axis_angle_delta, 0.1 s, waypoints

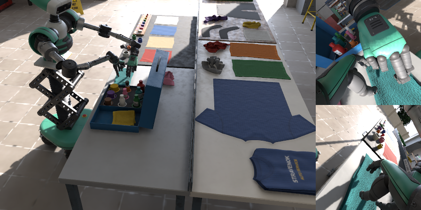R 501 1 844, 17 3 -99, -3 100 3, 65, tips 15 7 124, 24 87 125, 7 87 125, -10 40 66, -22 39 60. L 580 4 844, -12 -3 -99, -3 100 -3, 66, tips 15 -6 124, 24 -87 125, 6 -87 126, -10 -40 66, -21 -39 60. Base. Camera 1128 -1975 2002, -13 80 -58, 99 16 0

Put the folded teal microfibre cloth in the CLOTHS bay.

right position: 0.0 0.0 -1.2; rotation: 0.42 0.34 -0.84 1.0; gripper: 6.5; thumb: 0.0 0.0 0.0; index: -0.1 0.0 0.0; middle: 0.0 0.0 0.0; ring: 0.0 0.0 0.0; little: 0.0 0.0 -0.1
left position: 0.0 0.0 -1.2; rotation: 0.24 -0.11 0.96 1.2; gripper: 6.6; thumb: 0.0 0.0 0.0; index: 0.0 0.0 0.0; middle: 0.0 0.0 0.0; ring: 0.0 0.0 0.0; little: 0.0 0.0 0.0
base: 0.0 0.0 0.0
